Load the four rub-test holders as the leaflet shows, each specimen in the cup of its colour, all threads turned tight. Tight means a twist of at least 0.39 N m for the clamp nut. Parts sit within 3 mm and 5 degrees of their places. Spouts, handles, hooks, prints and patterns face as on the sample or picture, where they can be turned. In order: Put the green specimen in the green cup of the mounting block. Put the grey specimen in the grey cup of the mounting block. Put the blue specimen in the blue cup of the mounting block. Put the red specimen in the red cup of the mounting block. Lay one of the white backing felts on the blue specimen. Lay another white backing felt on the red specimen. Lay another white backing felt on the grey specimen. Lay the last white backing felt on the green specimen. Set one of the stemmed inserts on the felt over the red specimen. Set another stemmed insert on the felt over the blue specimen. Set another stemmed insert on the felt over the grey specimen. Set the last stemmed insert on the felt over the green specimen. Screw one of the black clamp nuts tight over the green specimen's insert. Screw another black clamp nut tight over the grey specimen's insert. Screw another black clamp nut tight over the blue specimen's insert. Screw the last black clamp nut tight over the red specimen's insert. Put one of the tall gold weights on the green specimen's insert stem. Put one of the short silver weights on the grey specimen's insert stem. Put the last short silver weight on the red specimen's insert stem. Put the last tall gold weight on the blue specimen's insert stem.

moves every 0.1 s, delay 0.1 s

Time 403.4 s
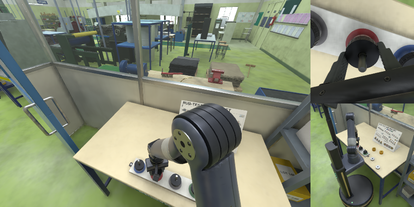C537 R502674322500600500403500477057e522542285

hold
R500500499500516500500
R500501499500533500500
R500501499500545500500
R500501499500551500500
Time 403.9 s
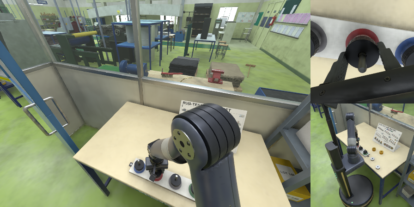C537 R502674322500600500402500518057e522542285

R501501499500554500500
R501502499500554499500
R501502499500555499500
R501502499500555499500
R501502499500555499500
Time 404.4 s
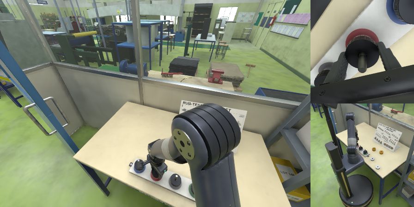C537 R502674322500600500465500594057e522542285

R501502499500554499500
R501502499500555500500
R501502499500555500500
R501502499499554500500
R501502499500555500500
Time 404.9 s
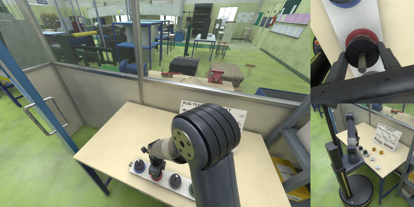C537 R502674322500600500552500585057e522542285

R501502499500555500500
R501502499499555500500
R501502499500555499500
R501502499500554499500
R500502499500554500500
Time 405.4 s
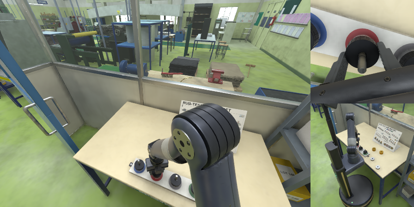C537 R502674322500600500600500500057e522542286

R500502499500555500500
R500502499500554499500
R500502499500555499500
R500502499500555500500
R500502499499554500500
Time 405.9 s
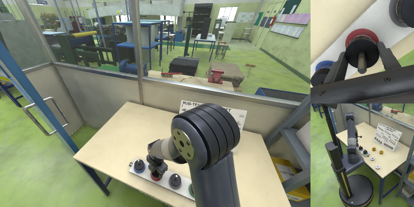C537 R502674322500600501552500415057e522542286

R500502499499555500500
R500502499500555500500
R500502499500554500500
R500502499499554500500
R500502499499545500500
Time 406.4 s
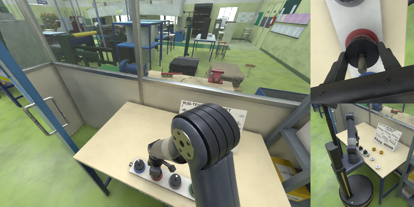C537 R502674322500600500446500416057e522542286

R500502499499535500510
R500502499500520500508
hold
hold
R501499499499497500500
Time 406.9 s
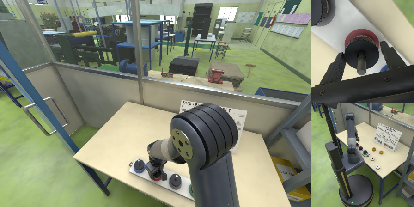C537 R502675322500600500422500438067e522543286

R501499500499484500500
R501499500500468500500
R501499499500456501500
R501499499500449501500
R501500500500445501500
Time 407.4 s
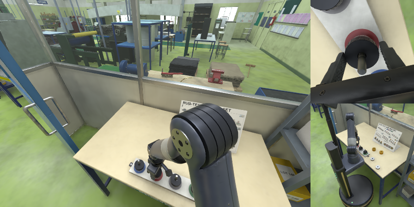C537 R502675322500600500464500407065e522543286

R500500500500445501500
R500500500500445500500
R501499499500445500500
R501499499500446501500
R501499499500446501500
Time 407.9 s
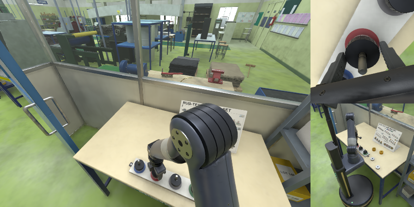C537 R502675322500600500570500428065e522543286

R501500499500445500500
R501500499500445500500
R501500500500446501500
R501499500500445501500
R501499499500445500500
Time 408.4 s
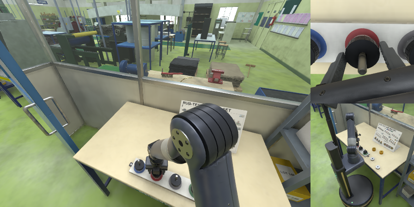C537 R502675322500600500599500514065e522543286

R500500499500446500500
R500500499500445500500
R501499500500446500500
R501499499500446501500
R501500499500445501500
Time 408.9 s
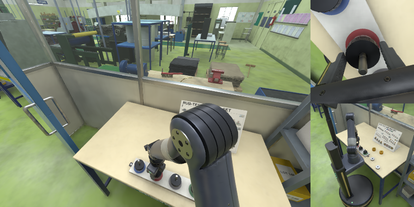C537 R502675322500600500539500592065e522543286

R501500500500445500500
R501499500500446500500
R501499499500446500500
R501499499500446500500
R500500500500446501500
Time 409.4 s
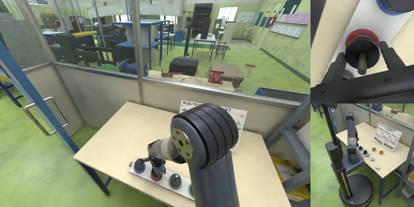C537 R502675322500600500440500580065e522543286

R500500500500445501500
R501500499500445500500
R501499499500447500500
R501499499500455501500
R501499500500466501500
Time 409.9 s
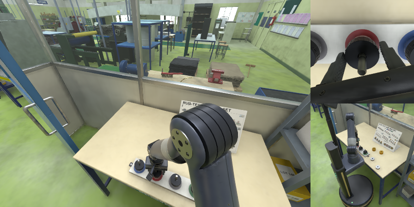C537 R502675322500600500400500491065e522543286

R501500500500482500500
R501500500500494500500
hold
R501499499500500500482
hold
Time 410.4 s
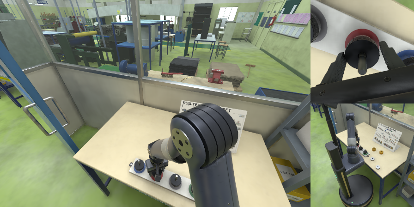C537 R502675322500600500405500468065e522543286

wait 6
R501500500
hold
hold
R501500500500517500500
R501500500500534500500
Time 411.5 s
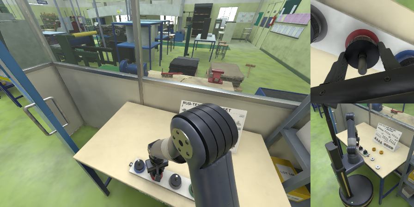C537 R502675322500600499401500485057e522543286

R501500500500545500500
R501500500500552500500
R501500500500554499500
R501500500500555499500
R501500500500554499500
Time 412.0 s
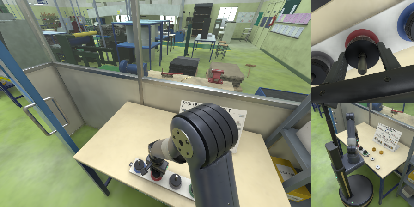C537 R502675322499600500425500566057e522543286

R501500500500555499500
R501500500500554499500
R501500500500554499500
R501500500499554499500
R501500500499555499500
